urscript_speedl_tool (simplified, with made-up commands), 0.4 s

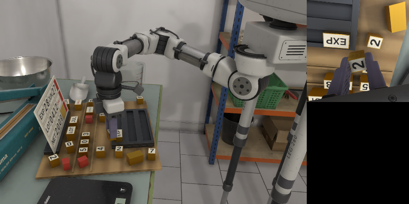R -112 439 625, 0 100 -2, 45 -2 -89, 24. Base. Camera 521, 2 47 88, 100 -3 0

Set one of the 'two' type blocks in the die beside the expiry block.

speedl(in_tool([0.078, -0.100, 0.000, 0.00, 0.00, -1.90]), a=5)
rq_move(223)
set_base([0.000, 0.000, 0.000])
